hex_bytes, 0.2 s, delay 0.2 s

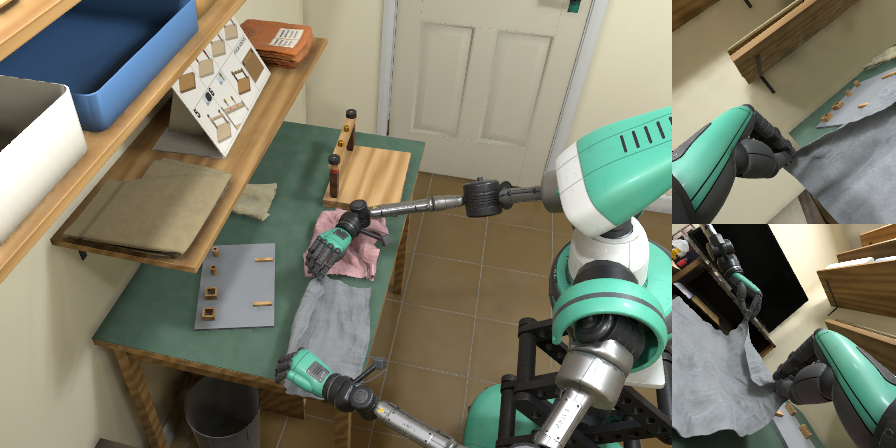R -36 1204 1122, -53 61 -59, -16 -76 -63, 0, tips 13 39 125, 20 50 126, 4 49 125, -13 47 122, -28 49 110. L -98 1183 823, -55 74 38, 60 67 -43, 0, tips 12 -46 123, 21 -49 125, 4 -50 127, -13 -47 122, -28 -49 110. Base. Camera 1286, 0 67 74, 100 0 0

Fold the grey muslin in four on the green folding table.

8657D17EC800800800FFF80080080080080080080080080080080080080080080083C8767C3800800800FFF800800800800800800800800800800800800800800800800800800
